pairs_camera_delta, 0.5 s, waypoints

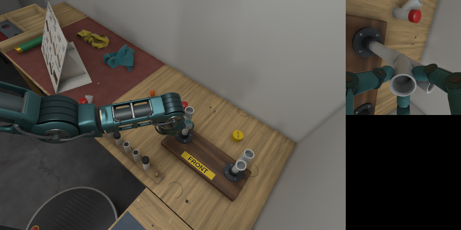R 37 19 759, 40 -2 91, 71 -62 -33, 27, tips 0 -23 152, 19 11 152, -19 11 152. Base. Camera 832, 6 -58 -81

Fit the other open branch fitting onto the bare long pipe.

position x=-1 y=+10 z=+14 grip=-15 thumb thumb_x=+0 thumb_y=+17 thumb_z=-8 index index_x=-20 index_y=-15 index_z=-13 middle middle_x=+20 middle_y=-11 middle_z=-11 | base forward=+0 left=+0 turn_left=+0.0
